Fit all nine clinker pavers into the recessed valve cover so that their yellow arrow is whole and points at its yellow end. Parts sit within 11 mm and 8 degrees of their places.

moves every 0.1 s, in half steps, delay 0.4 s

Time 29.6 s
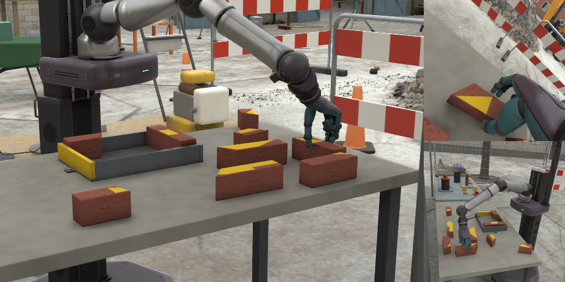C514 R573618704500600500581500558059t515510625i524583626m506583626r490540566l478539560e490527733

Rt502521495i499490498m500490496r500500497l501501498
Rt503530491i498481496m499481495
Rt503531491i498481496m499481495r500500497l501501497
Rt503533490i498480496m499480494r500500497
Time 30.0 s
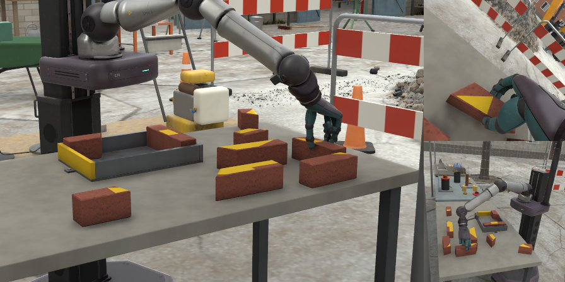C514 R574618704500600500581500558045t515517625i524577626m506576626r490540566l478539560e490528733

Rl501500498
Rm500481494r500500497l500500498
Rl500500498
hold
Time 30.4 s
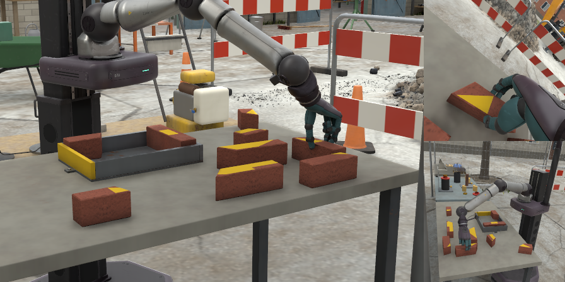C514 R573619704500600500581500558042t515519624i523576625m506576625r490540563l479540557e490528733

R496494500r500501497l500501498
R495484498
R491460499
R486428501499496498500t503533489r500501499l500501498
R464398507499488498500
R430384514499476498500
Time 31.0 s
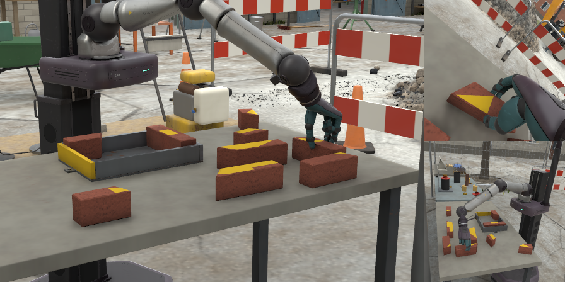C514 R574619704500600500581500558042t515519624i523576626m507576625r490540559l479540554e490528733

R394398520500466500500t503534489m499482494r500501499
R365424522500456500500e440394500
R347454527501450502500
R339476528501446502500
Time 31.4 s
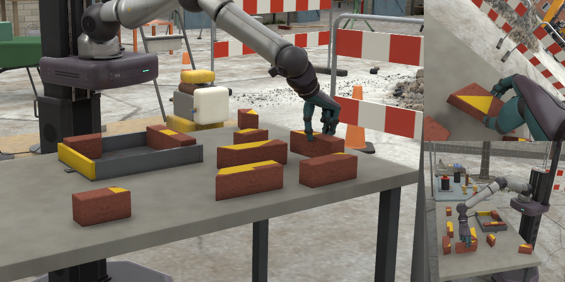C514 R572611704500600500580500560042t515519625i523575626m507576625r490542557l478542551e489521734

R336486530503446501500
R336492530503446501500
R336494530503446501500e448446499
R336496530501444502500e449450501
